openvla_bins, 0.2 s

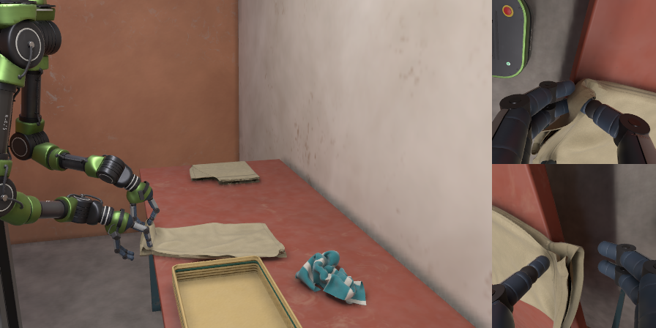R -347 276 1646, 48 78 41, -86 51 4, 53, tips 0 -36 146, 12 34 147, -12 34 147. L -347 210 1782, 19 94 27, 91 -27 32, 0, tips 0 5 142, 12 -8 145, -12 -8 145. Base. Camera 1539, 0 -96 -28

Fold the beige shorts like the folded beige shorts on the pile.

129 131 129 134 135 111 118 128 127 128 128 129 128 128 129 128 128 128 128 128 128 128 0 128 128 128 128 128 128 128 128 128 128 128 128
